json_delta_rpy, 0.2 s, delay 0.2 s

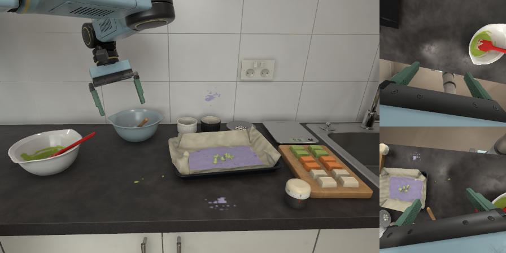R 455 -323 225, -28 -29 -91, -42 89 -16, 110. L 400 171 311, 0 0 -100, 0 -100 0, 110. Camera -241 -494 463, 91 -3 -40, -3 -100 1

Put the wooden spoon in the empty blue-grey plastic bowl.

{"done": true}
